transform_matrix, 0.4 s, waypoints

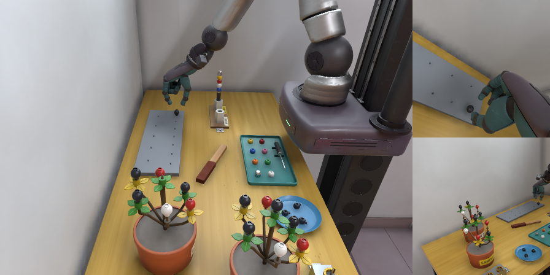R 462 -135 64, 0 0 -100, 100 -8 0, 15, tips 15 26 124, 15 68 126, 7 43 74, -10 40 66, -21 39 59. Camera 382 782 522, -2 -84 -54, -100 0 3
matrix: 0.084 0.996 0.001 0.462 0.996 -0.084 0.001 -0.135 0.001 0.001 -1.000 0.064; gripper: 0.015; thumb: 0.015 0.026 0.124; index: 0.015 0.068 0.126; middle: 0.007 0.043 0.074; ring: -0.010 0.040 0.066; little: -0.021 0.039 0.059

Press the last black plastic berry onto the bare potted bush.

matrix: 0.085 0.996 0.001 0.462 0.996 -0.085 0.001 -0.135 0.001 0.001 -1.000 0.041; thumb: 0.015 0.025 0.124; index: 0.014 0.068 0.125; middle: 0.007 0.043 0.072
